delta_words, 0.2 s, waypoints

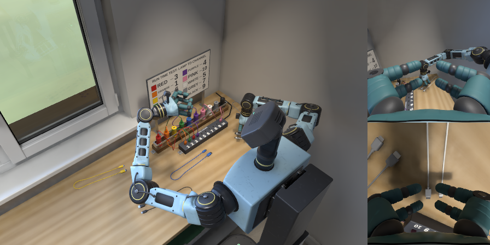R 318 1258 1203, 0 100 0, -25 0 -97, 21, tips 18 -19 109, 19 18 109, -19 18 109, -19 -18 109. L 24 857 1010, 90 -3 44, 44 0 -90, 23, tips 19 19 109, 19 -20 109, -19 -19 109, -19 20 109. Base. Camera 1294, -1 70 71, 100 2 0

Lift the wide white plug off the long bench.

R down 24 tipaway 0 open 1t500500500i500500499m500500500r500500500 L right 0 close 1t500500500i500500500m500500500r500500500 B500500500
